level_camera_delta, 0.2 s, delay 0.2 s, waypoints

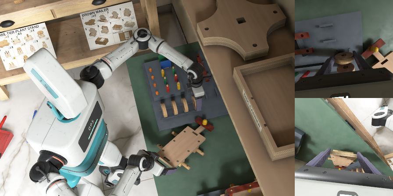R -109 1501 695, 35 86 38, -74 0 67, 110. L 65 1541 1041, 0 100 0, 21 0 -98, 74. Base. Camera 1587, -10 81 57, 99 12 0

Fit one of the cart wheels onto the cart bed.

R500500500500500500490 L500487500500500500489 B500500500
